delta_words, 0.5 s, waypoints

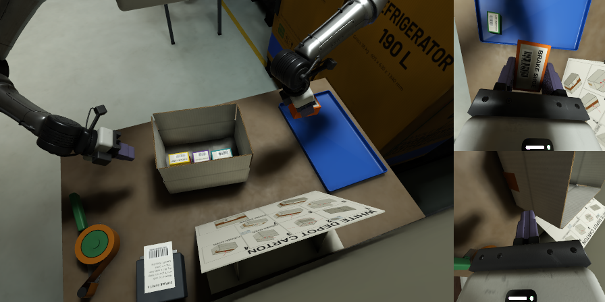R -261 622 338, 66 74 13, 73 -67 15, 0. L 240 577 486, 45 88 12, 25 0 -97, 47. Base. Camera 808, 2 87 49, 100 -2 0

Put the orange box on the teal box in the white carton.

R right 0 L left 186 up 26 near 61 cw 3 close 13 B500500500
